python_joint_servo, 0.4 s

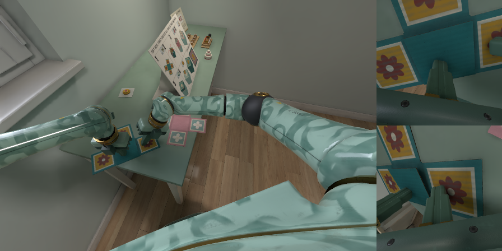R joints 68 15 -84 77 -111 62 -152, 476 63 815, -7 58 -81, 12 -80 -59, 0. L joints 80 35 -97 101 98 -91 76, 453 149 819, 0 0 -100, -34 -94 0, 0. Torso joints 314. Base. Head -18 54. Camera 143 -23 1340, 55 -18 -81, -31 -95 0
right.servo_j([1.182, 0.270, -1.469, 1.352, -1.930, 1.081, -2.648])
right.gripper.move(0.000)
left.servo_j([1.388, 0.617, -1.685, 1.762, 1.716, -1.585, 1.321])
left.gripper.move(0.000)
torso.move(0.314)
base.move(0.000, 0.000, 0.000)
head.move(-0.319, 0.950)

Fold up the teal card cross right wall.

right.servo_j([1.178, 0.264, -1.475, 1.339, -1.932, 1.082, -2.651])
left.servo_j([1.550, 0.618, -1.655, 1.784, 1.934, -1.714, 1.350])
